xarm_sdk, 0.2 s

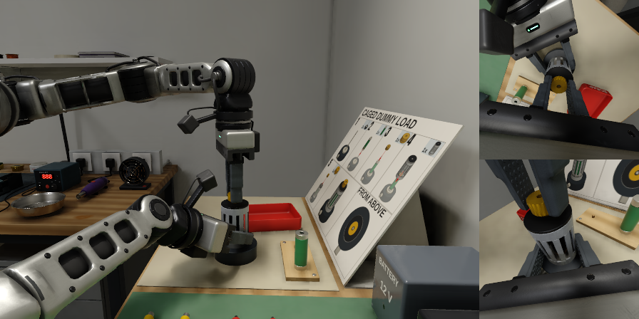R 536 -2 44, 67 62 -42, 68 -73 0, 51. L 536 -1 126, 0 0 -100, -13 99 0, 26. Camera 484 -568 319, 11 97 -22, 99 -11 -1
right.set_servo_cartesian([536.2, -2.2, 44.2, 179.7, -65.0, 43.1])
right.set_gripper_position(394)
left.set_servo_cartesian([535.9, -0.9, 126.0, -179.9, 0.1, -172.7])
left.set_gripper_position(200)

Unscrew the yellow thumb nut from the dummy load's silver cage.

right.set_servo_cartesian([536.0, -2.0, 44.1, 179.5, -64.9, 43.2])
right.set_gripper_position(317)
left.set_servo_cartesian([535.7, 0.0, 125.9, -179.9, 0.1, -143.2])
left.set_gripper_position(0)
